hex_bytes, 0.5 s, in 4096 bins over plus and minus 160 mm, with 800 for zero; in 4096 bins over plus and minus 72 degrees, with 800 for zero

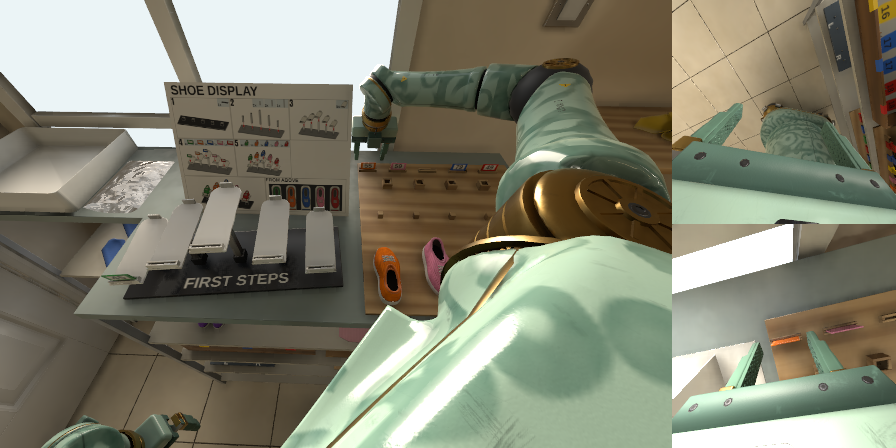R 96 415 621, 1 96 27, 100 0 -3, 62. L -322 638 -23, 0 100 0, 65 0 76, 110. Base. Head -50 49. Camera 1299, 0 76 65, 100 0 0

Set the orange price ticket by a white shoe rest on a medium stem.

78F7FC9627F77FD8166FB800800800800800800000800800800800800
